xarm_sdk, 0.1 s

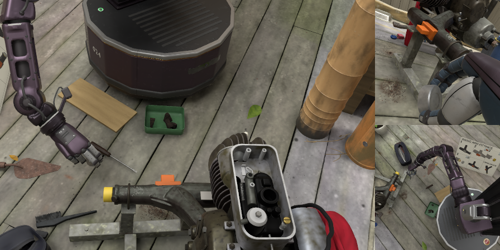R 379 -492 193, 22 34 -92, 97 6 25, 34, tips 12 15 105, 20 61 105, 5 62 105, -8 35 47, -18 35 43. Base. Camera 927 -750 1041, -44 47 -76, 63 77 11
arm.set_servo_cartesian([379.0, -492.2, 192.9, 164.8, -18.3, 98.3])
arm.set_gripper_position(361)
arm.move_thumb(12.4, 14.6, 104.6)
arm.move_index(19.5, 60.9, 105.1)
arm.move_middle(4.8, 61.9, 105.4)
arm.move_ring(-8.2, 35.0, 47.4)
arm.move_little(-18.3, 34.6, 43.1)
base.move(0.0, 0.0, 0.0)

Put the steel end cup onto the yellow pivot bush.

arm.set_servo_cartesian([400.9, -508.8, 198.8, 163.4, -24.2, 90.9])
arm.set_gripper_position(202)
arm.move_thumb(14.4, 44.3, 95.7)
arm.move_index(18.1, 47.2, 101.8)
arm.move_middle(4.6, 46.6, 99.8)
arm.move_ring(-8.2, 35.1, 47.2)
arm.move_little(-17.7, 33.9, 43.7)
base.move(0.1, -0.1, 0.0)
